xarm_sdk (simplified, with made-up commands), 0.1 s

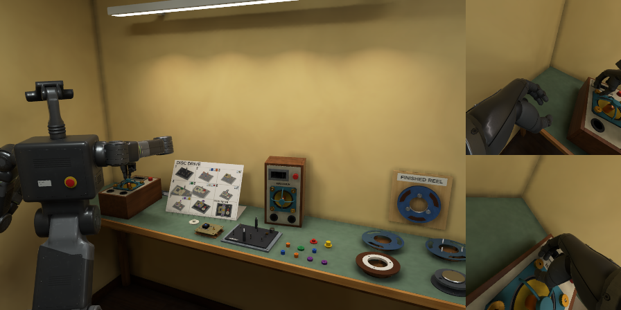R 558 -127 162, 0 0 -100, 100 -7 0, 27, tips 15 26 124, 24 68 125, 6 68 125, -10 40 66, -21 39 59. L 404 131 221, 25 -66 -71, -94 -35 0, 29, tips 15 -25 124, 24 -68 125, 6 -69 126, -10 -40 66, -21 -39 60. Base. Camera -1505 -610 836, 96 -7 -26, -8 -100 -2
right.set_servo_cartesian([557.8, -127.0, 161.9, 179.9, -0.1, 86.1])
right.set_gripper_position(240)
right.move_thumb(15.3, 26.1, 124.2)
right.move_index(23.5, 68.2, 125.2)
right.move_middle(6.3, 68.2, 125.0)
right.move_ring(-10.2, 40.0, 65.7)
right.move_little(-21.0, 39.1, 59.5)
left.set_servo_cartesian([403.6, 130.7, 221.2, 179.9, -45.0, -69.6])
left.set_gripper_position(257)
left.move_thumb(15.2, -24.7, 124.2)
left.move_index(23.6, -68.3, 124.9)
left.move_middle(6.1, -69.2, 125.8)
left.move_ring(-9.7, -40.1, 66.1)
left.move_little(-21.1, -38.6, 60.0)
base.move(0.0, 0.0, 0.0)

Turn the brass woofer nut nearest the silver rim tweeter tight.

right.set_servo_cartesian([556.8, -127.2, 159.8, 179.9, -0.1, 104.6])
right.set_gripper_position(250)
right.move_thumb(15.2, 24.8, 124.2)
right.move_index(23.5, 68.3, 126.2)
right.move_middle(6.3, 68.4, 126.0)
right.move_ring(-10.6, 40.1, 65.9)
right.move_little(-21.3, 39.1, 60.4)
left.set_servo_cartesian([403.6, 130.9, 221.1, 180.0, -45.0, -69.7])
left.set_gripper_position(259)
left.move_thumb(15.2, -24.1, 124.2)
left.move_ring(-9.8, -40.2, 65.5)
left.move_little(-20.8, -38.6, 60.0)
